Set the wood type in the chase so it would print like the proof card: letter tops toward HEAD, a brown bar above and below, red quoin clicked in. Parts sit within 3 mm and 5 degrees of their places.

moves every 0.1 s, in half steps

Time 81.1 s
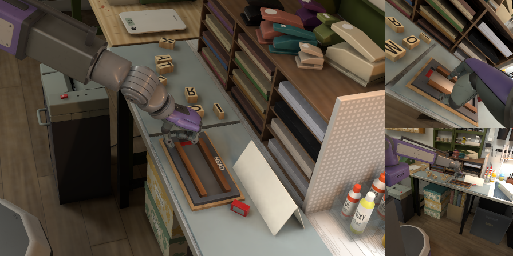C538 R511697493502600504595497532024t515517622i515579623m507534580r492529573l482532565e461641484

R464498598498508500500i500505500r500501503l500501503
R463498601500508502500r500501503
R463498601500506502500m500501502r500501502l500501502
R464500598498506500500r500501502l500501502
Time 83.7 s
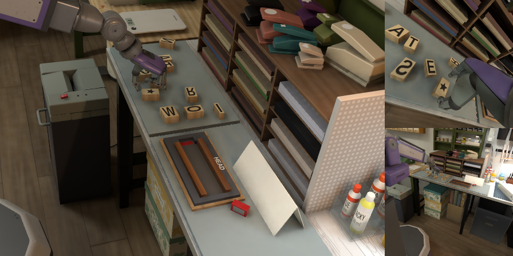C538 R489703555500600500599500516034t515511622i515584623m506536587r492531578l482532570e440643540

R500518500
R500508500
hold
R498500498
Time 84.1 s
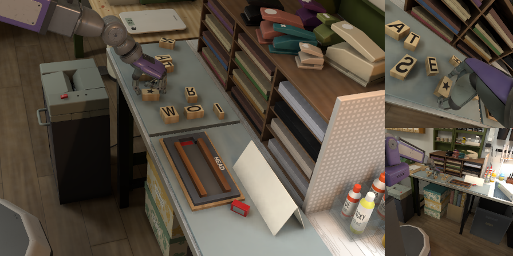C538 R489706556500600500599500516034t515511622i515584623m506536587r492531578l482532570e440645540

hold
hold
Rt500501500i500499500
Rt500505500i500496500
Ri500496500
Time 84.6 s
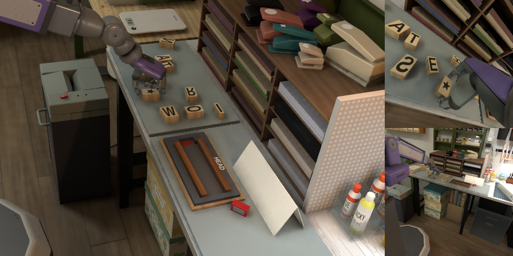C538 R488706555500600500599500516030t515514622i515582623m506537587r492531578l482532570e440645540

Ri500495500
Ri500494500
Ri500494500
Rt500498500i500498500
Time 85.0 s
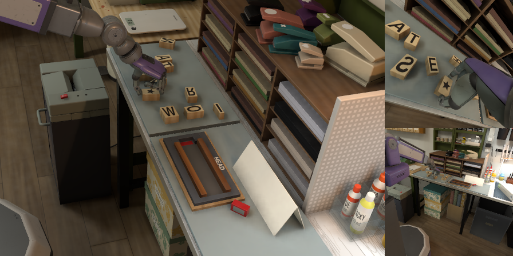C538 R489706555500600500599500516027t515515622i515577623m506537587r492531578l482532570e440645540

Rt500504499i500495500m500499497r500499497l501500498
R500498500m500498496r500499496l501499496
R500486500t501507499i500494500m500498496r500499496
R502472496t501507499i501493499m500498496r500499496l501499496
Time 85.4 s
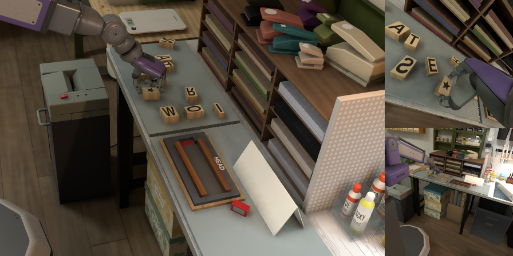C538 R489704556500600500599500516025t515516622i515577623m506535583r492530575l482531567e440644540

R506458483500498500500t501508499i501492499m500498496r500499496l501499496
R514450466m500498496r500499496
R528462441500496502500t500507500i500493500m500499496r500499496l501500497
R539480415498494504500
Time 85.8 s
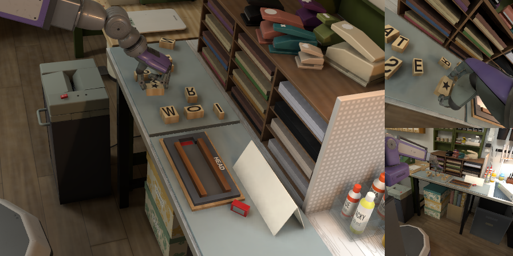C538 R493695546498600500598502519024t515516622i515577623m506533578r492529571l483531562e443637534

R546492404498494502500t500507499m500500497r500500497
R546498404496496502500
R546498402496496502500
R544498405498494502500r500500497
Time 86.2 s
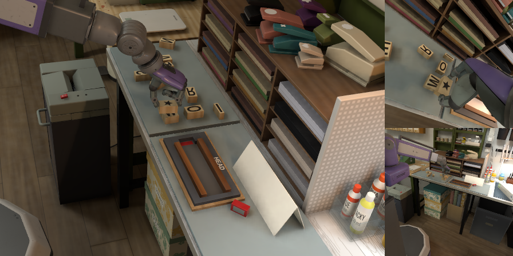C538 R503695524496600498597504523024t515516622i515577623m506533576r492529569l483531561e453636517

R544498405498494502500
R544500407496496502500
R544500405496496504500
R544498405496496504500
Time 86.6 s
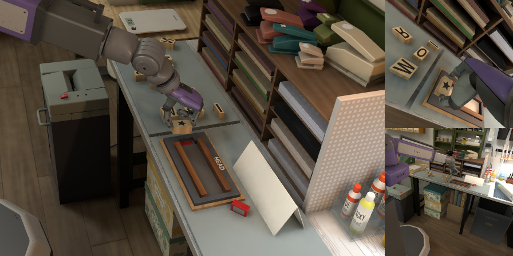C538 R513695503493600497596507527024t515516622i515577623m506533576r492529569l483531561e465636499

R544498405496496502500
R542498407496494502500
R542500407496494502500
R544500407496496502500
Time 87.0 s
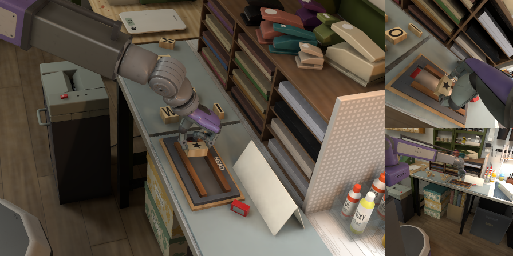C538 R522695483491599494595510530024t515516622i515577623m506533576r492529569l483531561e476636481

R544500405496496502500
R542502409498496502500
R536504426498496500500
R526506445498496500500
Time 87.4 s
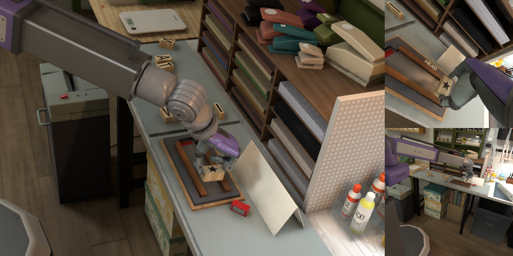C538 R531696464490599493594512533024t515516622i515577623m506533576r492529569l483531561e487637464

R513504468
R505502487498500500500
hold
R498500502
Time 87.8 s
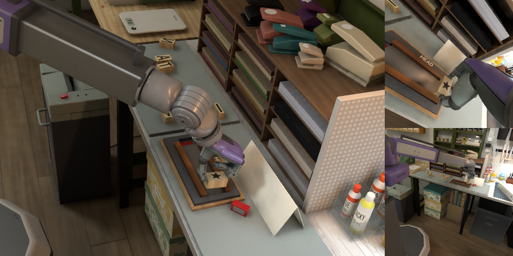C538 R532697461490599492593513534024t515516622i515577623m506533576r492529569l483531561e490638461

hold
hold
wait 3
R498498502
hold
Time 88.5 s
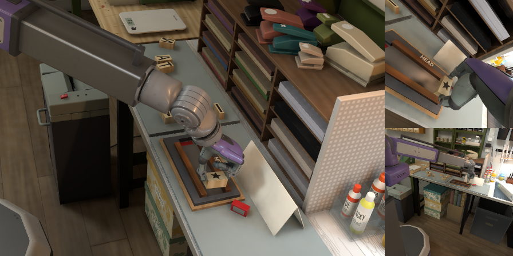C538 R532697462490599492593513534024t515516622i515577623m506533576r492529569l483531561e490638461

hold
hold
R496504498
R496512496502500500500
R496512498
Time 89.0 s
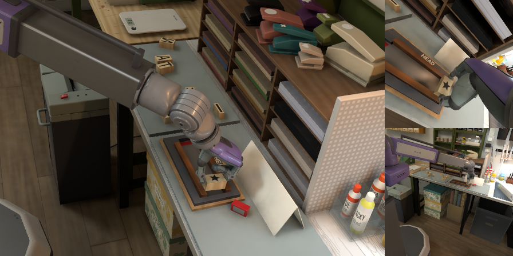C538 R532699461490599493593512534024t515516622i515577623m506533576r492529569l483531561e489639460

R498506500
R502502502
R504498502500500498500
R498494500505500487500
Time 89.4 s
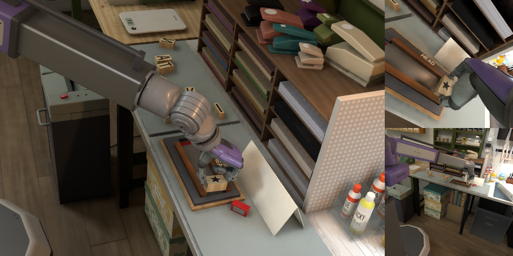C538 R533700461491599493593510534024t515516622i515577623m506533576r492529569l483531561e490641460

R492490499509500475500
R490494497511500469500
R494500499511500471500
R498502500506500483500
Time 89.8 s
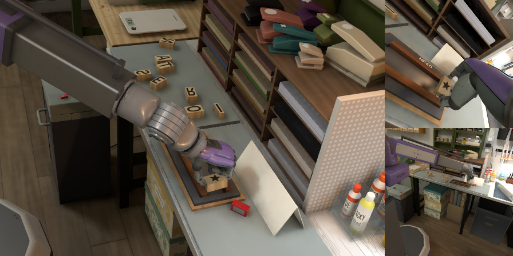C538 R532699461512599501593489534024t515516622i515577623m506533576r492529569l483531561e480645457

R498504498
R494504499
R490500497
R494500499499500506500
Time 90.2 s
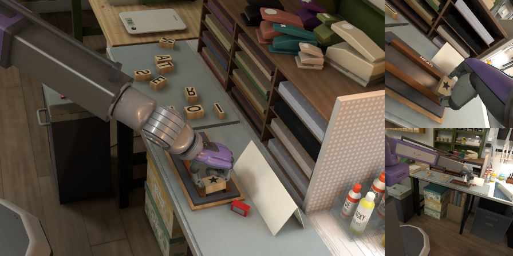C538 R531700461512599501593489534024t515516622i515577623m506533576r492529569l483531561e478646457

R500504502495500513500
R506506501494500515500
R506504497496500515500
R504504498499500510500
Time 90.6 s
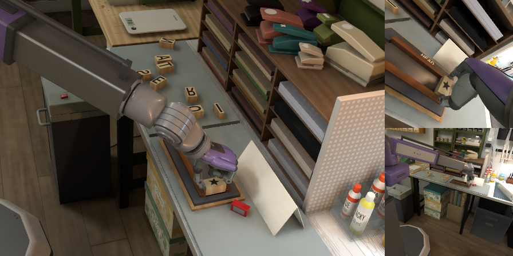C538 R532701460502600498594499534024t515516622i515577623m506533576r492529569l483531561e483645458

R504504498502500504500
Rt499506499i501492499
hold
hold
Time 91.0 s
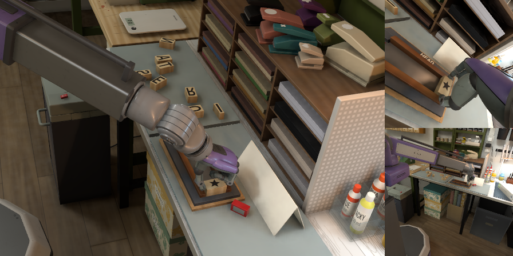C538 R532702460501600499594500534024t514516622i515576623m506533576r492529569l483531561e484645457

hold
Rt500503500i500496500r500500499
R498500500t501500500i500500501r500500499l500500499
Rt500499500i500501500r499500500l500500499
R498500500r499500500l500500501
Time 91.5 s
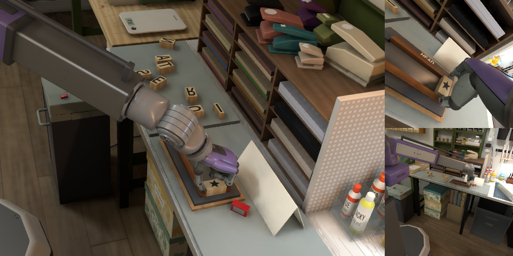C538 R532702460501600499594500534026t515515622i515578623m506533576r492529568l483531560e484645457

Rt500499500i500500499r500500501l500500501
R500496500t500498500i500501500r501500500
R500484500t500496500i500505500m500500501r500500501l500500501
R498472504t500497500m500501503r500501503l500500504
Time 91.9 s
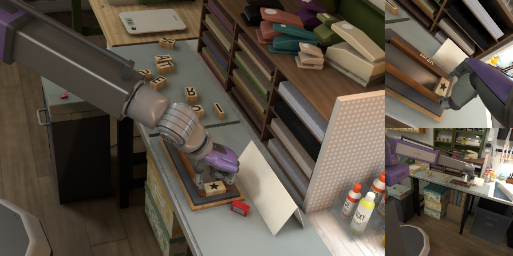C538 R532700460501600499594500534030t514512622i515581623m506533576r492529570l483531561e484644457

R492468517500490500500i500504500m500502505r499501506l500500505
R485472532500480500500m500502506r499502506l500500505
R481480546500470500500m500503505r499501503l500500504
R476488557502464500500m500501503r500501503l500501503
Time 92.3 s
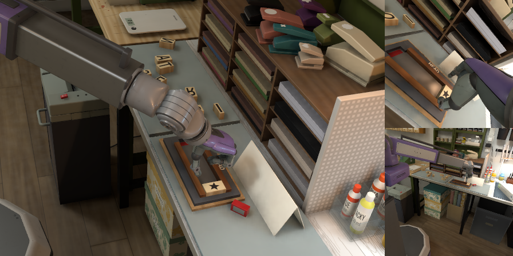C538 R529695468501600499587500550034t514511622i515584623m506535583r491531576l482531567e483639460

R476494557502464502500m500501503
R476496557500464502500m500501504l500501502
R476498559500462500500m500501502l500501503
R474498559502462500500m500501502
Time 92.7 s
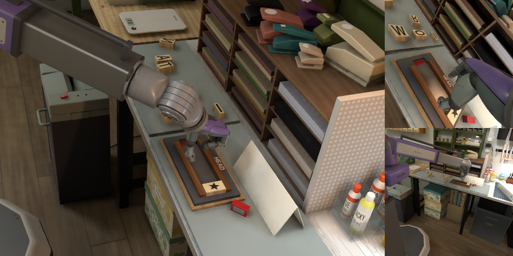C538 R524695481501600499569500572034t515511622i515584623m506536586r492531578l482532569e483639466

R474498557502462502500m500500501
R476498557502462502500
R476500559500462500500
R476500559500462500500
